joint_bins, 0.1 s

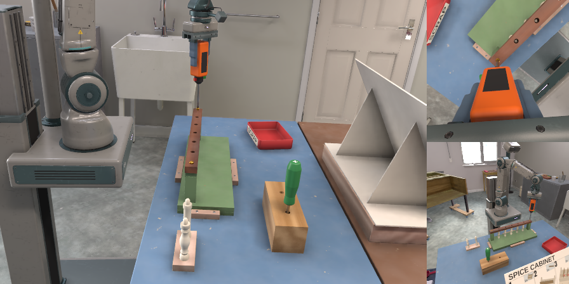R joints -23 -4 -1 116 0 67 68, 389 127 290, 1 0 -100, -72 -69 0, 42. Torso joints 479. Base. Camera 310 -1101 563, 10 91 -41, 99 -9 5

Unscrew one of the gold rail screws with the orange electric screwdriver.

128 126 128 125 128 133 128 73 128 128 128 128
